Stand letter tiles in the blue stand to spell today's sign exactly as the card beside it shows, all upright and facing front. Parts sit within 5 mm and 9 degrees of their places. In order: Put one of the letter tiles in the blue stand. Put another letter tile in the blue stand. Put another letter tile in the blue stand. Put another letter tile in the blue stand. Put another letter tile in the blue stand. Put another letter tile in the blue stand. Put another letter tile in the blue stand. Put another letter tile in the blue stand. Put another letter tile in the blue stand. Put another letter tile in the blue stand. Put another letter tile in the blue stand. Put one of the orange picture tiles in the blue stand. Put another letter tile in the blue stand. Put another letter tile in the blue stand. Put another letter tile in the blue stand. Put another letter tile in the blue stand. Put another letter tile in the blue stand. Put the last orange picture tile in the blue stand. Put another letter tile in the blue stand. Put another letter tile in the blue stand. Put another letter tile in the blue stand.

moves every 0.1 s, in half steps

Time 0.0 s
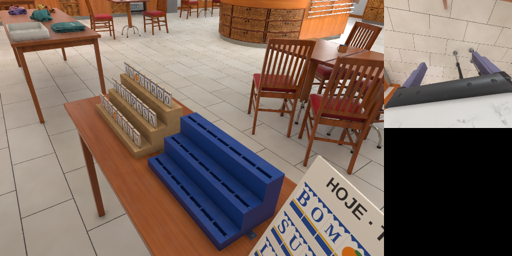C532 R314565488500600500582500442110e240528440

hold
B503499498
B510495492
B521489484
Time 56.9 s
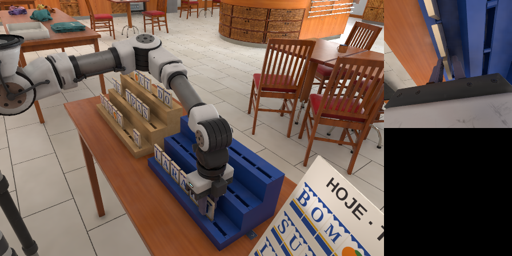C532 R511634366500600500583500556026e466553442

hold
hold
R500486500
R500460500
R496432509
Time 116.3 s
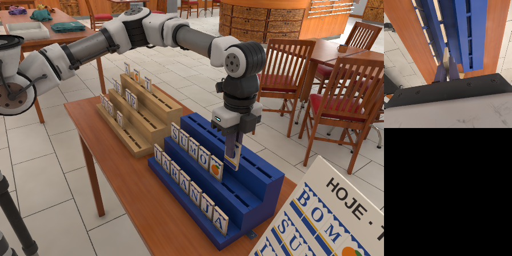C532 R524598375500600500583500556007e462537442

R500564500
R500532500
hold
R499500502
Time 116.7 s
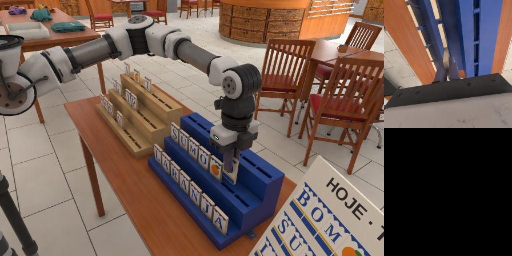C532 R524607375501600500583499555007e463541442

hold
hold
R502526501
R502550501
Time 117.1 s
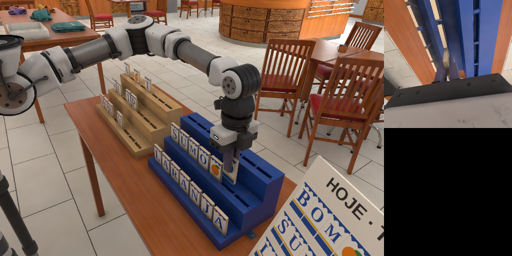C532 R524608375501600500583499555007e463541443

R502556501
R500540500
R500524500
R500518500
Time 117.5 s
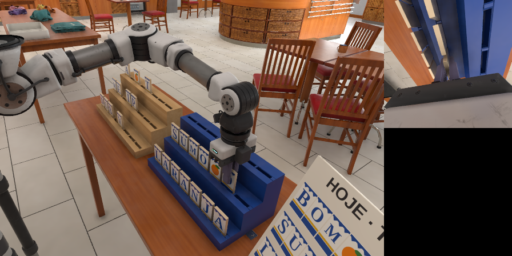C532 R524617375501600500583499555007e464546443

R500510500
hold
hold
R500500500500500500519
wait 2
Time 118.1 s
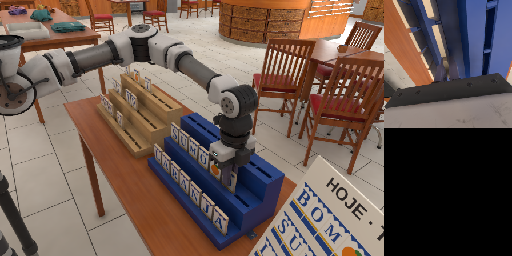C532 R524618375501600500583499555007e464546443

hold
hold
hold
R500486500
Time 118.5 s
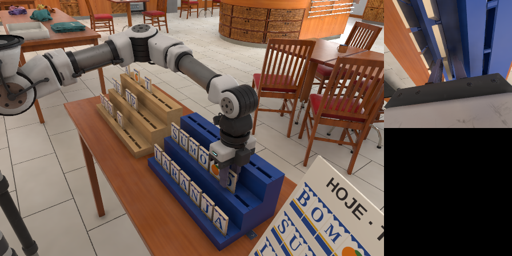C532 R524618375501600500583499555026e464546443

R500460500
R493432510
R481414527
R464420550
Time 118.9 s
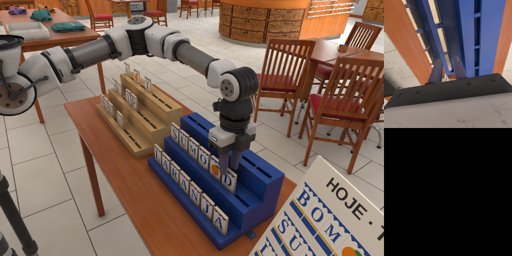C532 R523607378501600500583499555026e461540445

R447444573
R435472589
R432488597
R430496596
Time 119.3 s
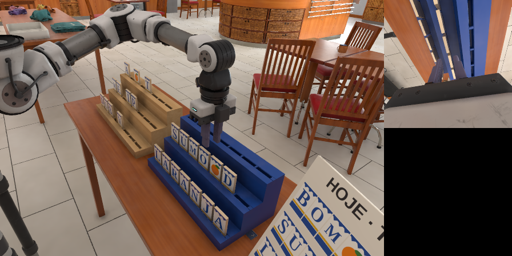C532 R511599394501600500583499555026e446535458

R430500598
R431502598
R431502598
R430502596
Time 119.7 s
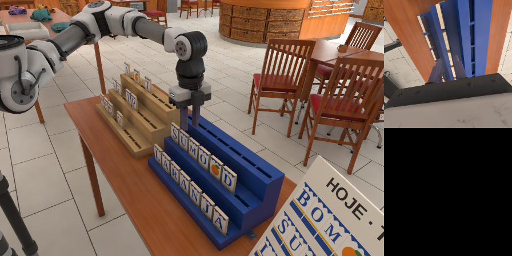C532 R497599414501600500583499555026e426535471

R430502596
R430502596
R432500597
R431500598
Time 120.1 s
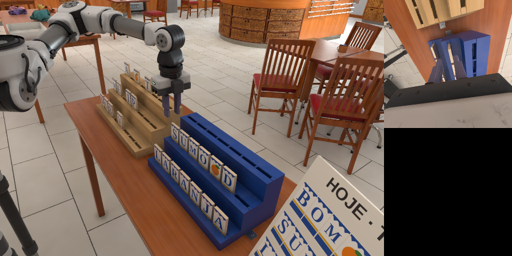C532 R483599434501600500583499555026e403536478

R430502598
R430502598
R430500596
R432500597
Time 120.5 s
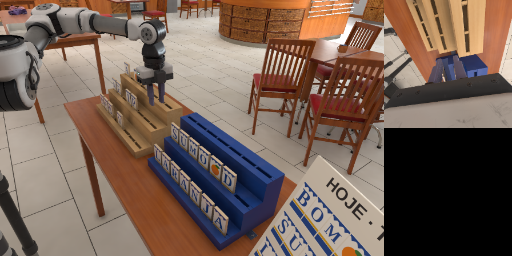C532 R469599454501600500583499555026e381539479

R430502596
R430502596
R430500598
R432500597
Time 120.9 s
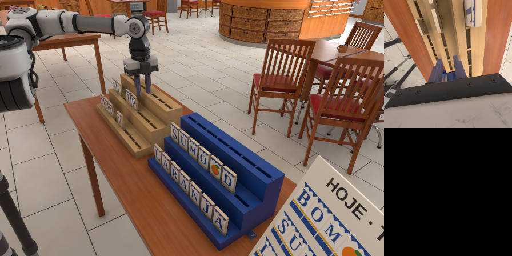C532 R455599473501600500583499555026e364542476

R432502597
R430502596
R430502598
R430502598
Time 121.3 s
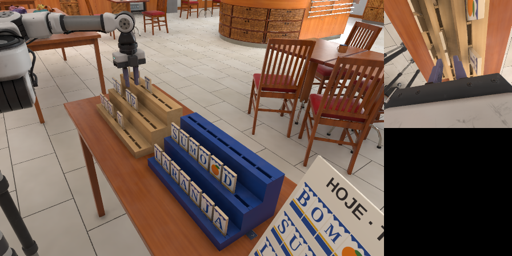C532 R441600493501600500583499555026e353545472

R432502597
R431508594
R435516591
R444524576
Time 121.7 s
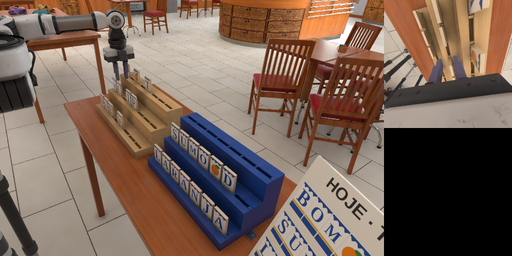C532 R428601513501600500583500555026e347547470

R464530552
R481528529
hold
hold
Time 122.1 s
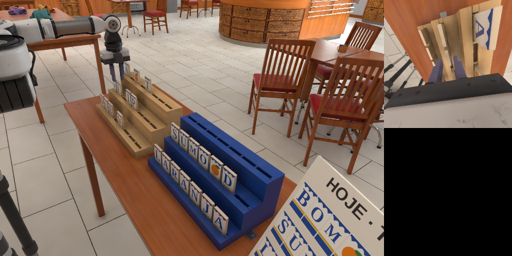C532 R422606520501600500583500555026e347550470

hold
R500500500
R500504500
R500526500
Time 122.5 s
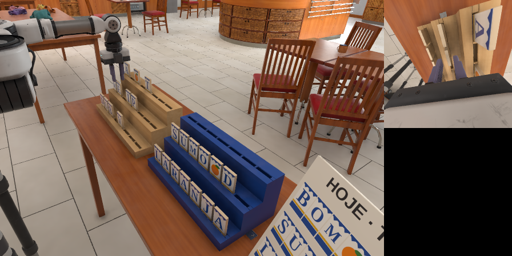C532 R423606520501600500583499555026e347550469

R502550501501500503500
R500560500
R500552500500500500474
R500532500
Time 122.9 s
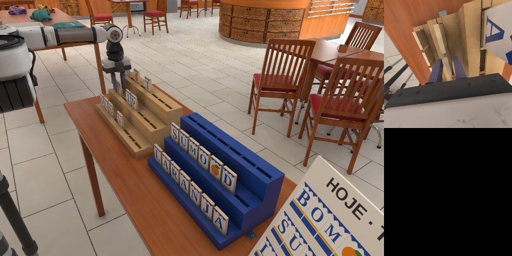C532 R423617520500600500583500555026e347555470

R500514500500500500500
hold
hold
hold
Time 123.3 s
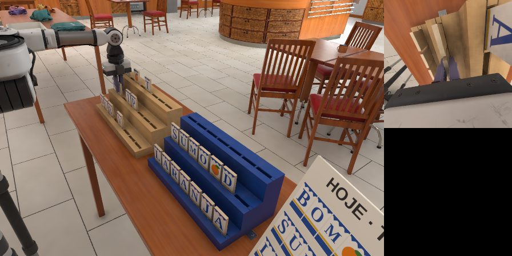C532 R423618520500600500583500556007e347556470

hold
hold
R500472500
R500442500e499478497
R500410500
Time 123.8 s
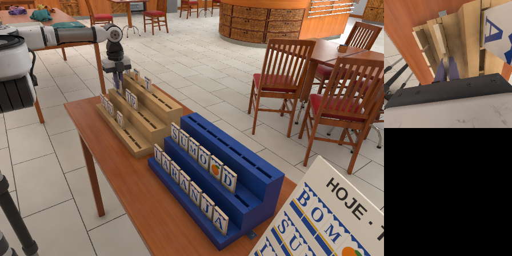C532 R423613520500600500583500555007e347553470

R502396496
R515394481
R532408458
R551434431
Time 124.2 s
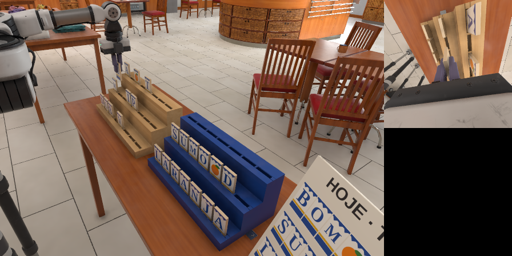C532 R425593516500600501583500556007e348544469

R560456415
R566476407
R568486403
R570490404
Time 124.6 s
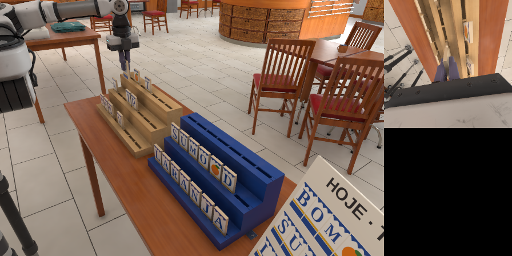C532 R438587498499600501583500556007e353538470

R570492404
R570492404
R568492403
R568492403
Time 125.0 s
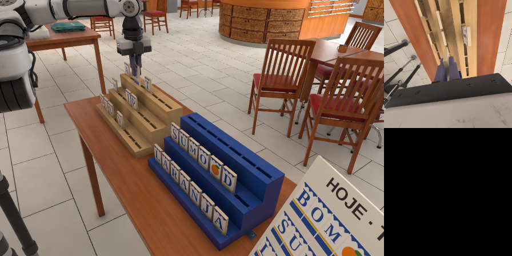C532 R452585478499600501583500556007e362534473

R568492403
R569492406
R570492404
R570492404
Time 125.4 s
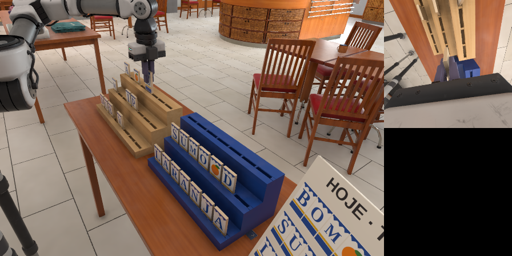C532 R466583459499600501583500556007e377530475

R568492403e595506512
R568492403e599512510
R568492403
R570492404
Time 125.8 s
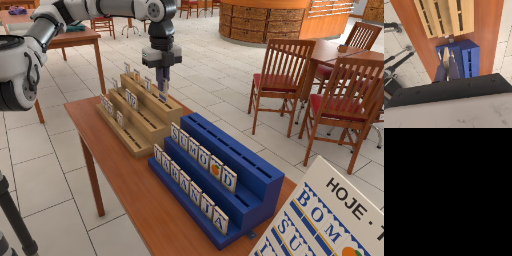C532 R479582439499600500583500556007e397529476

R570492404e611510487
R567492405e611518482
R567492405
R567492405
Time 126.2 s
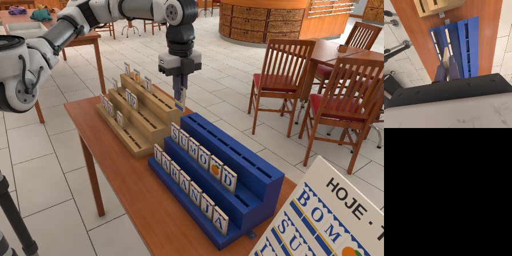C532 R493580419499600500583500556007e420529471

R568492403
R568492403
R570492404
R568492403
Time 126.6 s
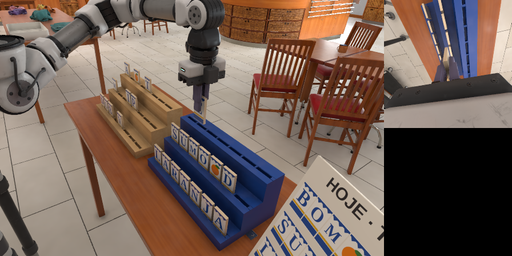C532 R507579400499600500583500556007e440527460

R568492403
R568492403
R569498406
R568508408
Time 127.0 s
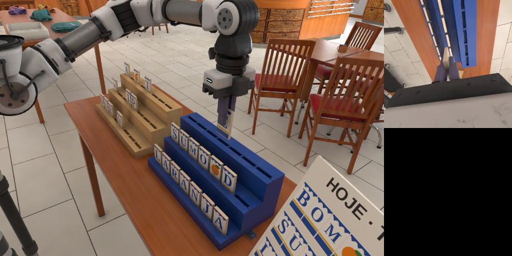C532 R520577380499600500583501556007e457526443

R565524411
R549556430
R533586456
R517606481
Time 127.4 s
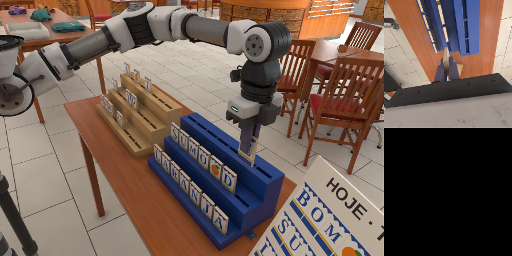C532 R531587365499600500583500556007e468532430

R506608496
R499590502
R499562502
R499532502
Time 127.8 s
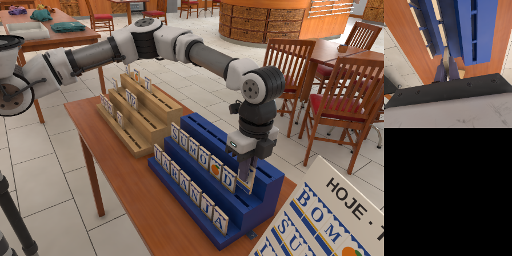C532 R531605364500600500583500555007e470541431

hold
hold
hold
hold
hold
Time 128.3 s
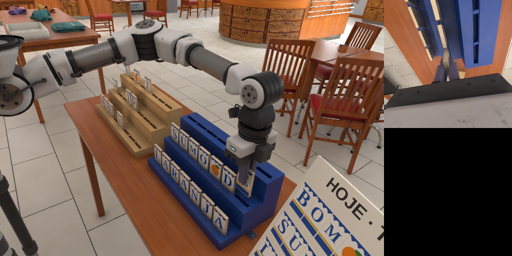C532 R531607364500600500583500555007e470541431

R501526498
R501550498501500498500
R501554498
R500538500
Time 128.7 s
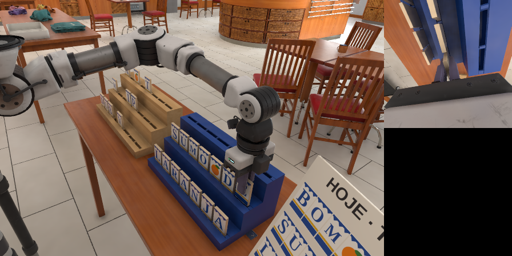C532 R532615364500600500583499556007e471545431

R498524499
R498520499
hold
R500504500
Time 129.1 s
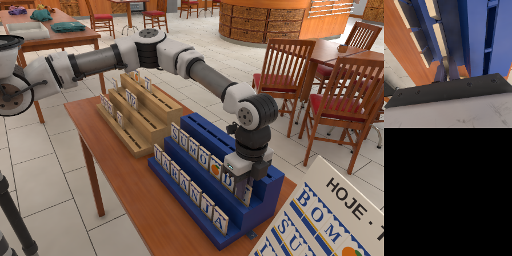C532 R531618364501600500583499555007e471547431

hold
hold
R500500500500500500519
hold
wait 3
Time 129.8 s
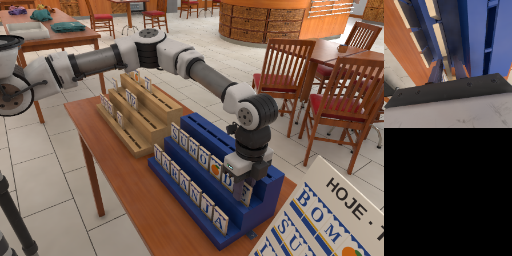C532 R531618364501600500583499555026e471547431

hold
R502486501
R502460501
R496430505
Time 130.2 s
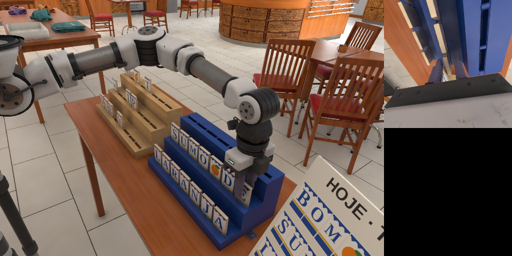C532 R532613364501600500583499555026e471545431

R487408514
R468412536
R446436561
R431468581
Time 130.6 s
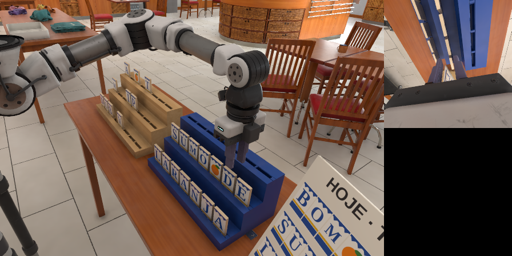C532 R524598373501600501583499555026e464536438

R425488589
R422500590
R421506592
R421508592
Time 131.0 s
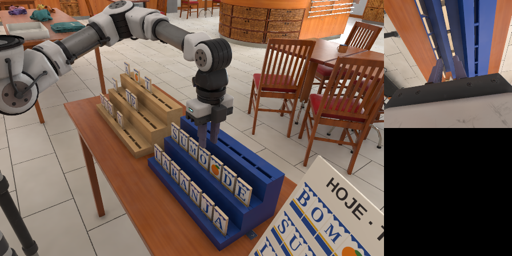C532 R508598391501600501583499555026e448533456

R421508592
R421506592
R421508592
R422508590
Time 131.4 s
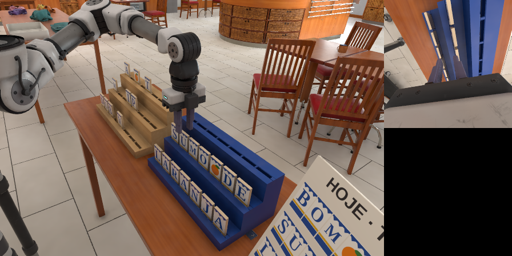C532 R493599410501600501583499555026e428533469

R422508590
R422506590
R422506590
R421506592
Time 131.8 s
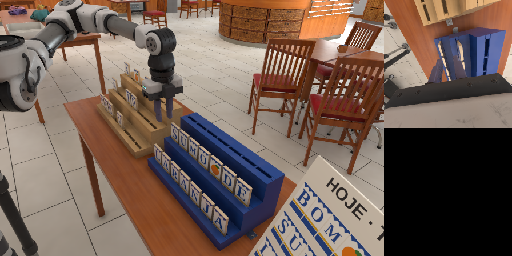C532 R477600428501600500583499555026e404535477

R421508592
R422506590
R422506590
R422506590
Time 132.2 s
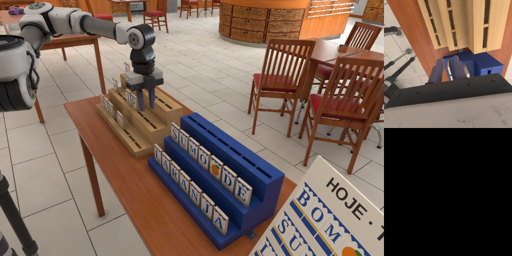C532 R461602447501600500583499555026e378538478

R422508590
R422506590
R422506590
R422506590
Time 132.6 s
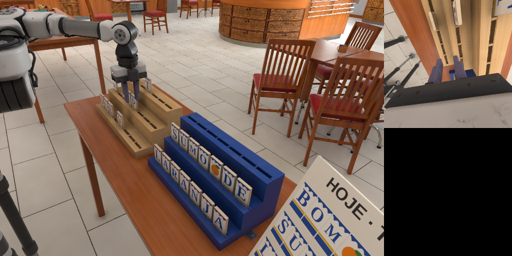C532 R446603465501600500583499555026e357542473

R422508590
R422508590
R422508590
R422512590
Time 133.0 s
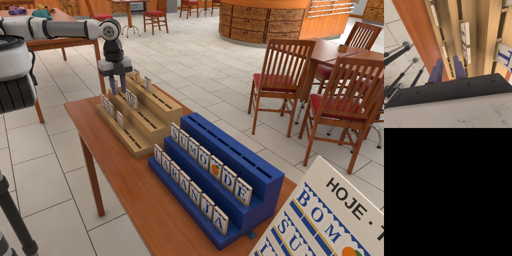C532 R430604484501600500583499555026e342546466

R425520589
R432540577
R445562563
R463572543
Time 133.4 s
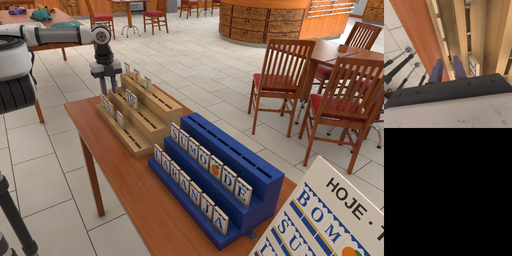C532 R417614499501600500583499555026e334551461

R482566520e497540501
R498546505
hold
R501504498
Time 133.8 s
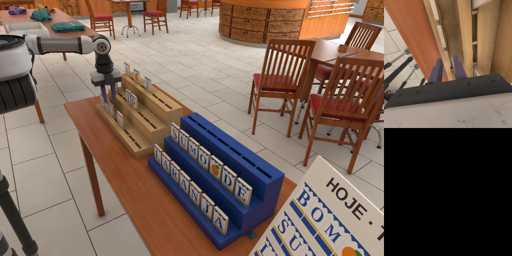C532 R416622500500600500583499555026e334557461

hold
hold
R500526500499500502500
R500552500
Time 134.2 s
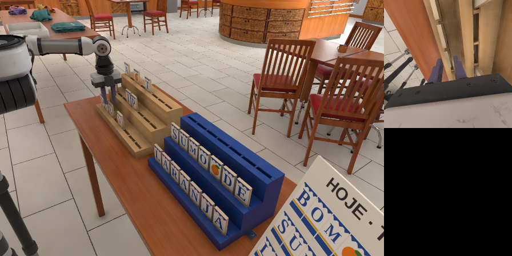C532 R416625500500600500583500555026e334558461

R501562498
R500550500500500500474
R498532499
R500514500
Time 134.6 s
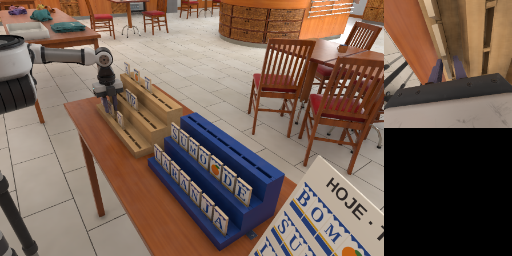C532 R416634500500600500583500555026e335562462

R500504500
hold
hold
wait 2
R500474500
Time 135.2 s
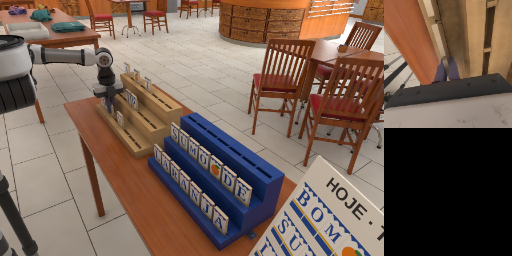C532 R416634500500600500583500555007e335563462

R500444500
R500410500
R500392500
R500382500
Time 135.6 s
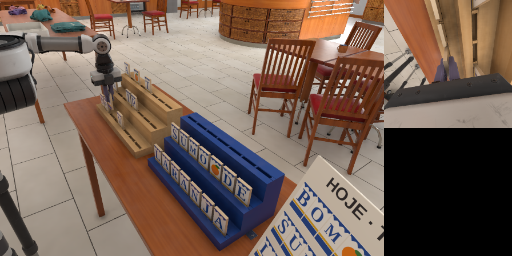C532 R416618500500600501583500555007e334554461

R503384497
R522392486
R544406471
R567434454
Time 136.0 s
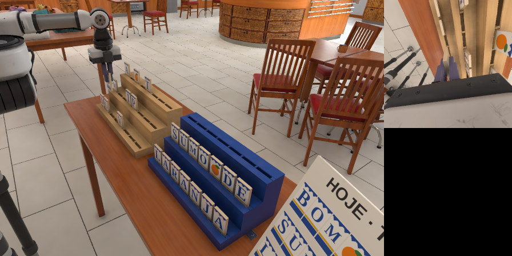C532 R420596497500600500583500555007e337543461

R585458442
R595478435
R596486434
R596492434
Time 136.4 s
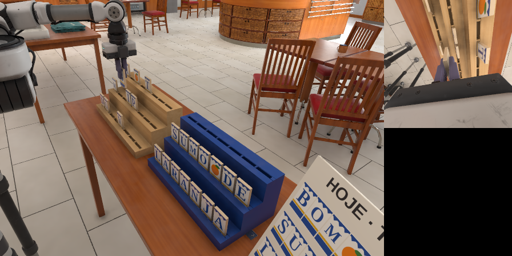C532 R438590484499600500583501555007e349537468

R597492432
R599492433
R597492432
R596494434
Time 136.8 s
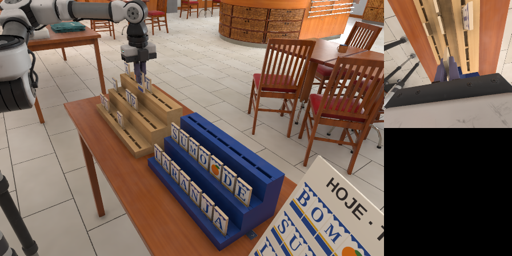C532 R458588470499600500583501555007e367533474

R596494434
R599494433
R597492432501500498500
R597494432
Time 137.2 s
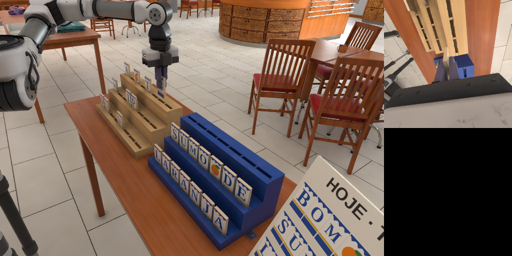C532 R477587457499600500583500555007e389530476

R596496434
R595504435
R587512438
R564522455
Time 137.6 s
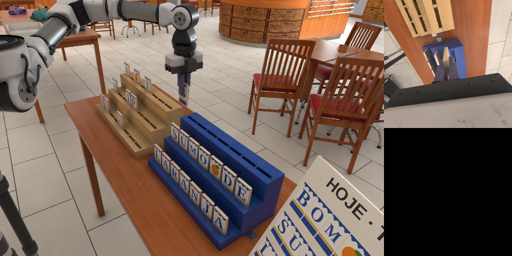C532 R496588443499600501583500555007e411529474

R541526472
R518520490
R506508496
hold
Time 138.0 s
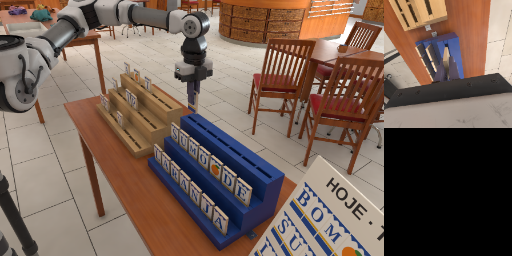C532 R502592440500600501583500556007e417530473

hold
hold
R500526500
R500550500
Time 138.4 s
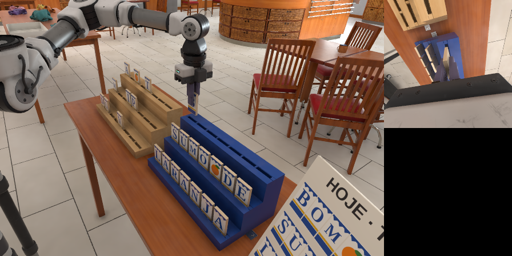C532 R501595439500600500583500555007e417531473

R498554499
R500538500
R498524499
R500518500
